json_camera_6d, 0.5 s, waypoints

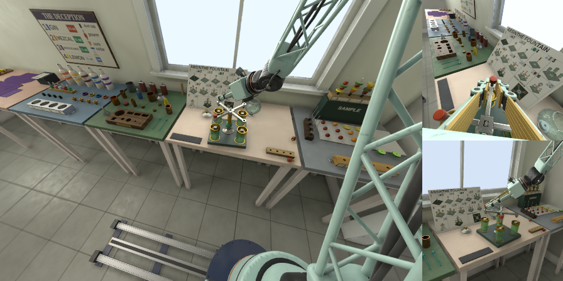R 62 -242 799, -47 -3 88, 79 -46 41, 20. Base. Camera 660, 0 -66 -75
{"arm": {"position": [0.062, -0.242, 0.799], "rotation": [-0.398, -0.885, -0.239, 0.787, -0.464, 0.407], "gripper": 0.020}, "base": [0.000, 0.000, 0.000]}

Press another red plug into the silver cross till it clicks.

{"arm": {"position": [0.061, -0.230, 0.813], "rotation": [-0.398, -0.886, -0.239, 0.787, -0.464, 0.407], "gripper": 0.000}, "base": [0.000, 0.000, 0.000]}
